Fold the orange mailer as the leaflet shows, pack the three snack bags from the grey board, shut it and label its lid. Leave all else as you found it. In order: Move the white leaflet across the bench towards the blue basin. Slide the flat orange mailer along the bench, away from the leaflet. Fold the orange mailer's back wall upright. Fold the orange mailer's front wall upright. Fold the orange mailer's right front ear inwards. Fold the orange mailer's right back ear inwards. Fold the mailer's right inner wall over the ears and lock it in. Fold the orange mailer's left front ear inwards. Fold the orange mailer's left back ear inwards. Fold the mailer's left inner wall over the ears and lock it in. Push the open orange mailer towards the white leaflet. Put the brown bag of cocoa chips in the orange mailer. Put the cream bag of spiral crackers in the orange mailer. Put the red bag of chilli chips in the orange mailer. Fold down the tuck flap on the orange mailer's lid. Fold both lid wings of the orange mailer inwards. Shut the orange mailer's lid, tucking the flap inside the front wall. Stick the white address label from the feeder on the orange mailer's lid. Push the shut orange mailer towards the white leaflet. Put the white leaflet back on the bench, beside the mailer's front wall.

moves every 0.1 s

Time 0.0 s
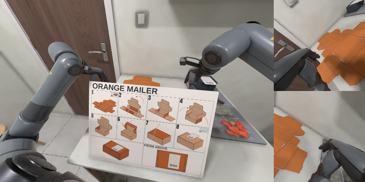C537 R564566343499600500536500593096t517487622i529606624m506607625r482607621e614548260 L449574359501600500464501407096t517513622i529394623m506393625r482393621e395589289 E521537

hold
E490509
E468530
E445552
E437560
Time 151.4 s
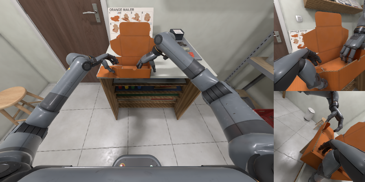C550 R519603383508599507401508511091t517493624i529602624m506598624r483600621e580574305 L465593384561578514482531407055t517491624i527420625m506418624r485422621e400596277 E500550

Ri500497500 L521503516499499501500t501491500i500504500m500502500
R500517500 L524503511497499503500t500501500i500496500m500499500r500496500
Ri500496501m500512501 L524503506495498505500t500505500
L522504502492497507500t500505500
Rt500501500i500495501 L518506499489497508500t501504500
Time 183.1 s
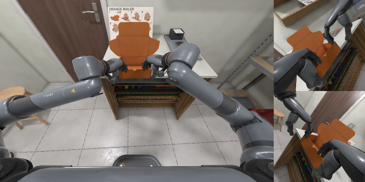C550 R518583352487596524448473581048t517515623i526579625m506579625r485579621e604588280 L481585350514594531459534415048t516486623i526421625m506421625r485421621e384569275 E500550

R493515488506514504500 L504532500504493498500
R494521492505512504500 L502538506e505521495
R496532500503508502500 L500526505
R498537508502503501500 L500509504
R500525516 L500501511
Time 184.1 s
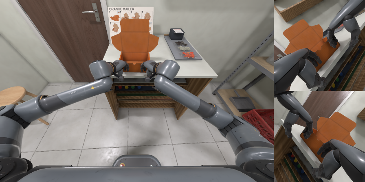C550 R515599371487593534465464586048t517514623i526579625m506579625r485579621e597596279 L482598372514593534465537414048t516486623i526421625m506421625r485421621e392578282 E500550

R500500548 L499499548
R500500548 L499499548e519494523
R500499548 L499499548e520492523
R500500547 L499499548
R500500548 L499499548501500500500
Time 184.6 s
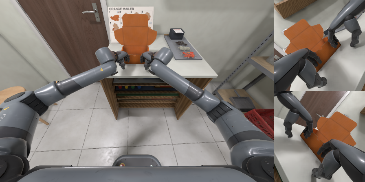C550 R515599396487593533465464587048t517514623i526579625m506579625r485579621e588589293 L482597398514593534465537414048t516486623i526421625m506421625r485421621e403575294 E500550

R500500544 L499500544
R500499526 L499499526
hold
L500499499
R500499499
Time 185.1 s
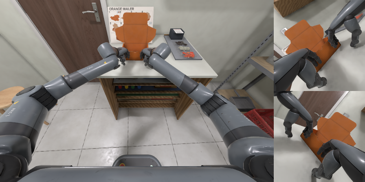C550 R515598406487593534465464586048t517514623i526579625m506579625r485579621e582585298 L482597407514593535465537414048t516486623i526421625m506421625r485421621e409573300 E500550

R503498497t500497500i500503500m500503499r500503500 L497498497
R513488486t500491500i501509500m500509499r499509500 L487489486
R526478476500501500500t500486500i501514500m500514500r499514500 L477479475499501499500
R535476478498502499500t500483500i501514500m500516500r499515500 L473474472496503498500
R540480488496503499500t500483499i502516499m500517500r498517500 L474477476493504497500
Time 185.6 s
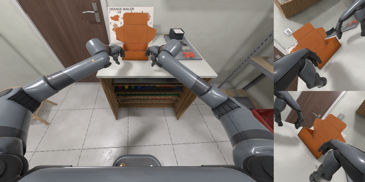C550 R527590398488594533467465588081t517498624i528595625m506596625r483596622e591585294 L472589397517593531463536414048t516486623i526421625m506421625r485421621e399569294 E500550

R545485500494505499500t500487498i501513499m500513500r499510500 L475481482489506496500
R549489508493507499500m500508500r499508499 L475482486486509496500
R550488510493507498500e514480499 L476481486486510495500
R551488510493507498500 L477480486486510494500
R550488509494507498500r500501500 L477481486485509494500
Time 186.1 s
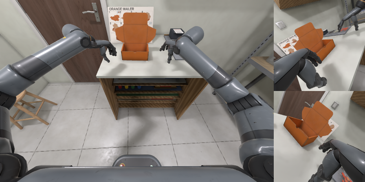C550 R554584401494597522477477595096t517488622i529606624m506606625r482606621e600576292 L460580388528596506452519414048t516486623i526421625m506421625r485421621e391558289 E500550

R550489510494507498500 L477481487485509494500
R550489510493507499500 L477482487485510494500
R550489510493507499500 L478482486485510495500
R550489510494506498500 L478483486486510495500
R550488510494507498500 L480484487487509495500
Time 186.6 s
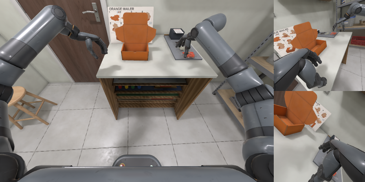C550 R581578406498599511488489599096t517488622i529606624m506607625r482607621e602567294 L448571380535590476438503422048t516486623i526421625m506421625r485421621e393553290 E500550

R550488510494507498500 L488490492491506497500
R550489510494507498500 L496496497
R550489510493507498500
R546489509494506498500 L500500500500500500500
R526493505497504498500
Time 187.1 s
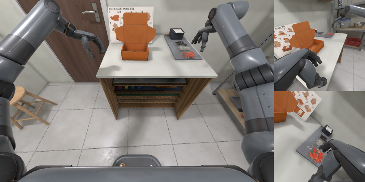C550 R606573410500600499500501600096t517488622i529606624m506607625r482607621e594553301 L446569378536588470435500424048t516486623i526421625m506421625r485421621e394552292 E500550

R508498502
R500500501
hold
hold
hold
L501499499
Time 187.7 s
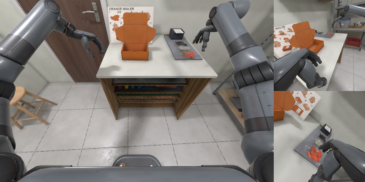C550 R607573410502600499501501600096t517488622i529606624m506607625r482607621e593551302 L446569379536588470435500424048t516486623i526421625m506421625r485421621e394552292 E500550

L501498498
hold
hold
L500500500
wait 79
B501500500
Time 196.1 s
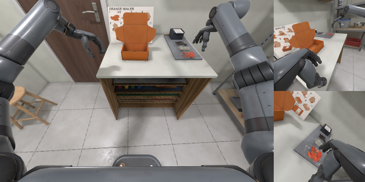C550 R607573410502600499501501600096t517488622i529606624m506607625r482607621e593551302 L447568378536588470435500424048t516486623i526421625m506421625r485421621e394552292 E500550

B507500500
B517500499
B528500499
B538500498
B548500498
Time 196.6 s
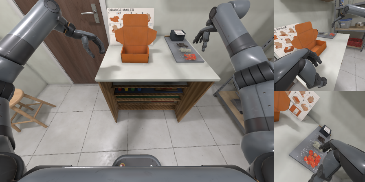C550 R607572410502600500501500600096t517488622i529606624m506607625r482607621e593551303 L447568378536588470435500424048t516486623i526421625m506421625r485421621e394552292 E500550

B555500498
B560500499
B563500499
B563500499
B563500498
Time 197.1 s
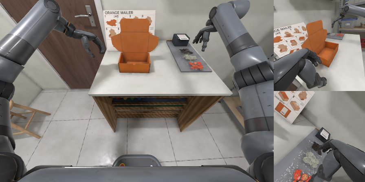C550 R607573410502600499501501600096t517488622i529606624m506607625r482607621e593551302 L447569378536588470435500424048t516486623i526421625m506421625r485421621e394552292 E500550

B560500499
B554500499
B546500499
B537500499
B527500500
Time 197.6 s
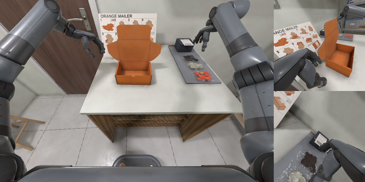C550 R607573410502600499501501600096t517488622i529606624m506607625r482607621e593551303 L447569378536588469435500424048t516486623i526421625m506421625r485421621e394552293 E500550

B516500500
hold
hold
hold
hold
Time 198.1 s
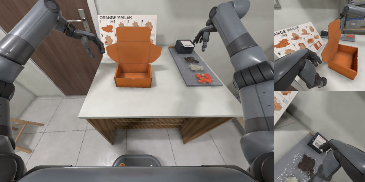C550 R607572410502600499501501600096t517488622i529606624m506607625r482607621e593551303 L447568378536588470435500424048t516486623i526421625m506421625r485421621e394552292 E500550

hold
hold
hold
hold
hold
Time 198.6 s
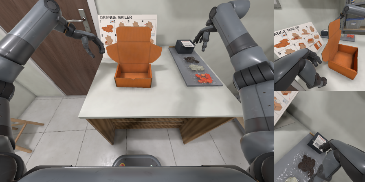C550 R607572410502600499501501600096t517488622i529606624m506607625r482607621e593551302 L447568378536588470435500424048t516486623i526421625m506421625r485421621e394552292 E500550

hold
hold
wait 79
R497517502
R495534504501499501500
R494543506
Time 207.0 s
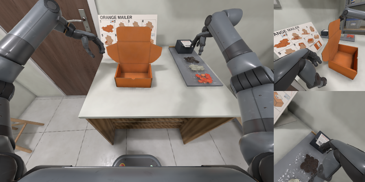C550 R605582411501600500500500600096t517488622i529605624m506607625r482607621e594555302 L447568378536588470435500424048t516486623i526421625m506421625r485421621e394552292 E500550

R495539505500499501500
R496525503500500501500
hold
R500500499
hold
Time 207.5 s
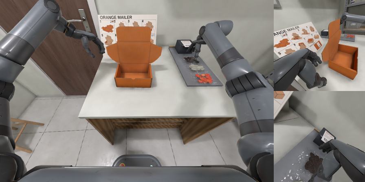C550 R604590412500600500500500600096t517488622i529605624m506607625r482607621e593560302 L447568378536588470435500424048t516486623i526421625m506421625r485421621e394552292 E500550

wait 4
R501499500
R501499500
hold
hold
hold
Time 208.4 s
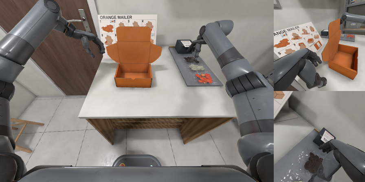C550 R604590412500600500500500600096t517488622i529605624m506607625r482607621e593560301 L447568378536588470435500424048t516486623i526421625m506421625r485421621e394552292 E500550

hold
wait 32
R502510499t500512502i499495501m500495500r501494500
R504521499t500518502i499489501m500489500r501489500
R505526499t500517501m500488500r501488500
R504524499t500512500i499489500m500488500r501488500
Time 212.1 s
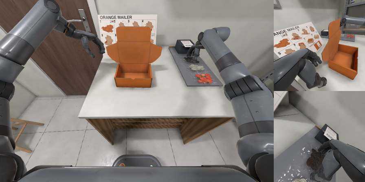C550 R606599412500600500500500600073t517505624i528594625m506595625r483595621e593563301 L446568378536588470435500424048t516486623i526421625m506421625r485421621e394552292 E500550

R502514499t500512500i499489500m500488500r501488500
R501506499t500515500i499488500m500488500r501488500
Rt500515500i499488500m500488500r501488500
Rt500511500i499488500m500488500r501488500
Rt500509500i499488500m500488500r501488500
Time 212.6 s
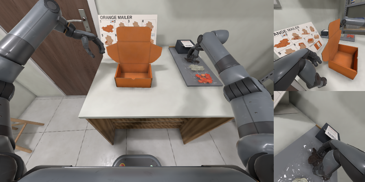C550 R606600412500600501500499600043t517521624i527580625m506579625r485577621e594565300 L447568378536588470435500424048t516486623i526421625m506421625r485421621e394552292 E500550

Rt500509500i499488500m500488500r501488500
R500504499t500510500i499487500m500488500r501488500
R501504498t500499499i499486499m500487499r501492500 L501500501
Rt500505498i500496499m500498499
Rt501513497i500494498m500497499r500496499
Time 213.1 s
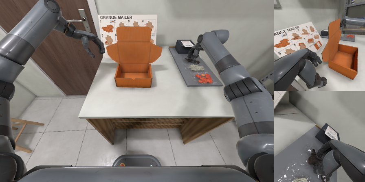C550 R606600412500600501500499600029t517524624i526570625m506569625r486566622e594565300 L447568378536588470435500424048t516486623i526421625m506421625r485421621e394552292 E500550

Rt501519496i499492497m500497498 L501500500
R501504499
R500504499t501511497 L500500500
hold
hold
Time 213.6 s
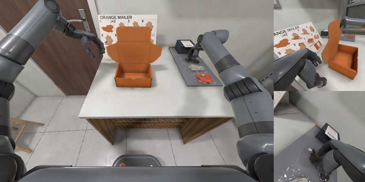C550 R606600412500600501500499600015t517536622i525567624m506567624r486564621e594565300 L447568378536588470435500424048t516486623i526421625m506421625r485421621e394552292 E500550

R501503499
hold
Rm500498500
hold
hold
R500502499
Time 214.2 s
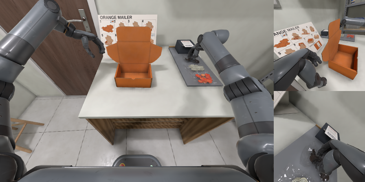C550 R606600412500600501500499600014t517536621i525567624m506567624r486564621e594565300 L447568378536588470435500424048t516486623i526421625m506421625r485421621e394552292 E500550

hold
hold
R499501499
R491496496
R482490493
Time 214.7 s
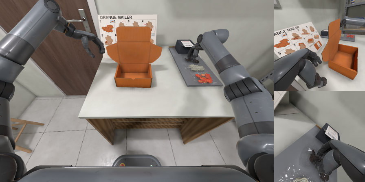C550 R605599412500600500500500600013t517537621i525566624m506566624r486563621e594565299 L447568378536588470435500424048t516486623i526421625m506421625r485421621e394552292 E500550

R478484492m500498499r500499500
R478479493
R478474495
R480470498e500488503
R482465499
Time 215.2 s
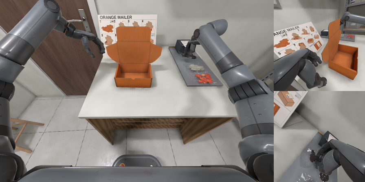C550 R593587409500600500500500600012t517537621i525565623m506566623r486563621e597564298 L447568378536588470435500424048t516486623i526421625m506421625r485421621e394552292 E500550

R484464500
R489476500
hold
hold
hold
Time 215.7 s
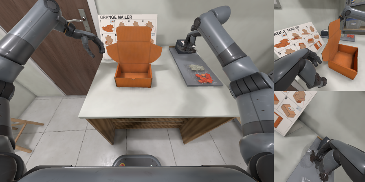C550 R589577409500600500500500600012t517537621i525565623m506566623r486563621e595560300 L447568378536588470435500424048t516486623i526421625m506421625r485421621e394552292 E500550

hold
hold
hold
hold
hold
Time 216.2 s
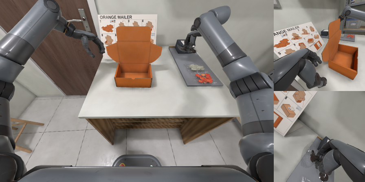C550 R589577409500600500500500600012t517537621i525565623m506566623r486563621e595560300 L447568378536588470435500424048t516486623i526421625m506421625r485421621e394552292 E500550

Ri500495500
hold
Rt501505499m500498500r500499500
Rt501506499
Ri500495499m500497500r500498500
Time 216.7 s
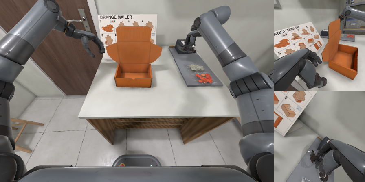C550 R589577409500600500500500600011t517537622i525564624m506565624r486562621e595560300 L447568378536588470435500424048t516486623i526421625m506421625r485421621e394552292 E500550

Rt501507498i500494498
Rm500497499r500498500
Rt501507498i500494498m500497499r500498500
hold
hold
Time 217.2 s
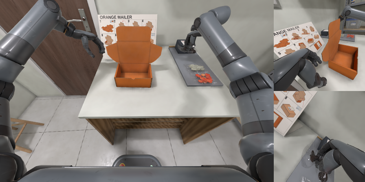C550 R589577409500600500500500600008t517538622i525563624m506563624r486560621e595560300 L447568378536588470435500424048t516486623i526421625m506421625r485421621e394552292 E500550

hold
hold
Rr500499500
hold
hold
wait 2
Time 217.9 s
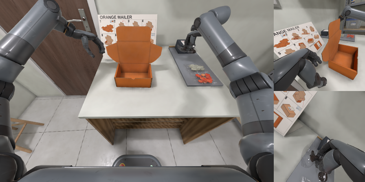C550 R589577409500600500500500600008t517538622i525563624m506563624r486560621e595560300 L447568378536588470435500424048t516486623i526421625m506421625r485421621e394552292 E500550

Rt500506498
hold
hold
hold
Rm500498500
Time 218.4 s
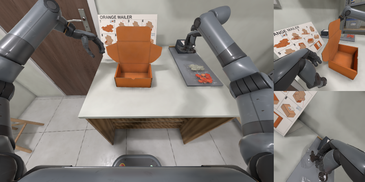C550 R589577409500600500500500600008t517538622i525563624m506563624r486560621e595560300 L447568378536588470435500424048t516486623i526421625m506421625r485421621e394552292 E500550

hold
hold
hold
Rt501505499i500495499
Ri500496499
Rt501505499r500499500
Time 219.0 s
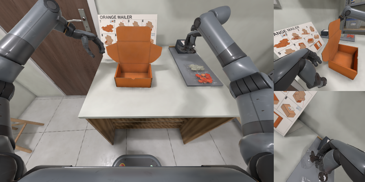C550 R589577409500600500500500600009t517537622i525563624m506563624r486560621e595560300 L447568378536588470435500424048t516486623i526421625m506421625r485421621e394552292 E500550

Rr500498500
Rt501504499
Rt501503499i500497500
Rt500502500m500499500
Ri500497500
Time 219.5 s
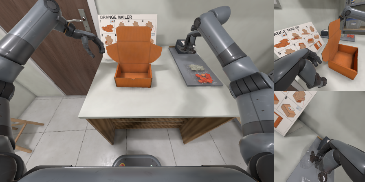C550 R589577409500600500500500600011t517536623i525563625m506563624r486559622e595560300 L447568378536588470435500424048t516486623i526421625m506421625r485421621e394552292 E500550

Rt500502499i500497499
R495498493t500503499r500498499
R484495475t500503499
R475493459t500503500i500498500
R471492453500501500500t500502500r500499500
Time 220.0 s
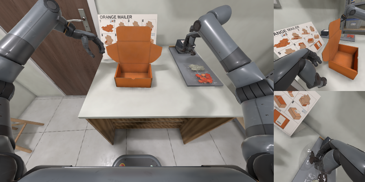C550 R582576399500600501500499600014t516533624i525564625m506563625r487557621e602564294 L447568378536588470435500424048t516486623i526421625m506421625r485421621e394552292 E500550

R471492453
R470492454499501501500
R470492454e514504483
R470492453e512501485
R470492454499501500500
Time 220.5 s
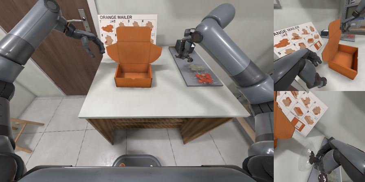C550 R566572375500600501502499600015t516532624i525564625m506563625r487557621e611569284 L447569378536588470435500424048t516486623i526421625m506421625r485421621e394552292 E500550

R469493457
R465494464
R459497474
R454499484
R449500494499501500500
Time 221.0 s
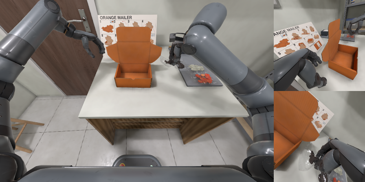C550 R546570358500600501503499600014t516532624i525564625m506563625r487557621e608570286 L447569378536588470435500424048t516486623i526421625m506421625r485421621e394552292 E500550

R446501499e475487529
R445502502499500501500e474483528
R446502502
R445502502
R447504502e467486522
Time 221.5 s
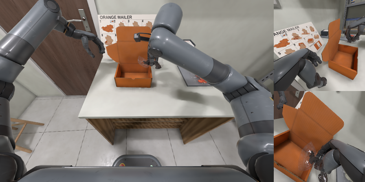C550 R517570359500600500503500600014t516532624i525564625m506563625r487557621e591564302 L447568378536588470435500424048t516486623i526421625m506421625r485421621e394552292 E500550

R452511502e471486517
R461520503e476498511
R471533505e481509506
R480541506
R487545506
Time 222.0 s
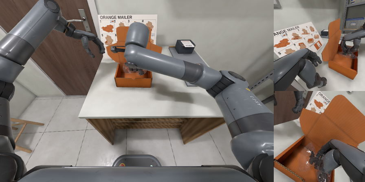C550 R498584361500600499504501600014t516532624i525564625m506563625r487557621e579564307 L447568378536588470435500424048t516486623i526421625m506421625r485421621e394552292 E500550

R492543504
R497536502
R499526500
R500513500
hold
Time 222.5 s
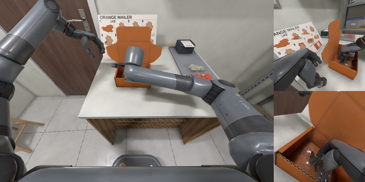C550 R495600363500600500503500600014t516532624i525563625m506563625r487557621e578572306 L447568378536588470435500424048t516486623i526421625m506421625r485421621e394552292 E500550

hold
R501500499m500499500
Rt500498500i500502500m500503501r500505501
R500499500t500486500i501513500m500514500r498517501
Rt501477500i502521500m500517500r498522501
